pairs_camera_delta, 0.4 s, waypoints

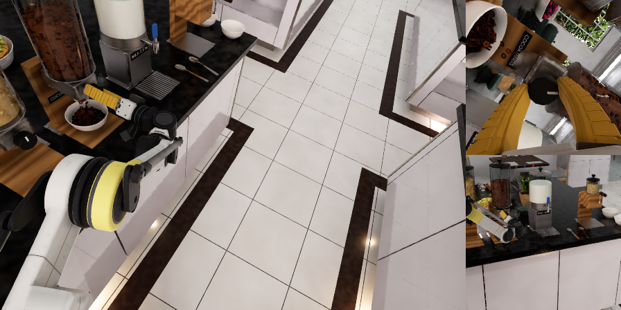R -433 -201 833, -88 -45 14, -19 5 -98, 44. Camera 1681, 17 -59 -79

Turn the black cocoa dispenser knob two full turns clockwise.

position x=-2 y=+1 z=+0 rotation rx=-25.8 ry=-12.9 rz=+4.1 grip=+14
